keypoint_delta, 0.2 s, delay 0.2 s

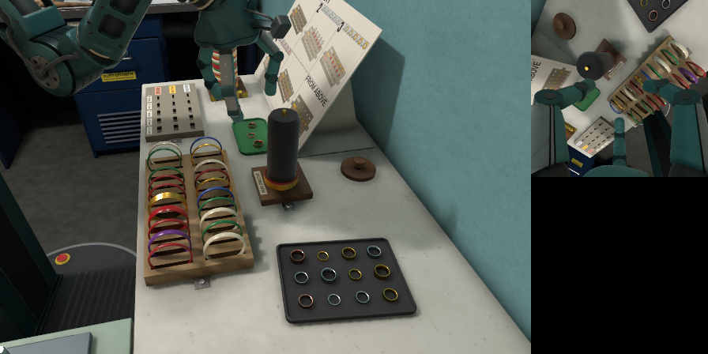R -35 296 551, 14 99 1, -90 13 -41, 80, tips 0 -49 153, 41 24 152, -42 24 153. Base. Camera 1325, 1 64 77, 100 -1 0

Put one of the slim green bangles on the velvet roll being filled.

R397547558507500428505470408t500499500i500500500m500500500 B500500500
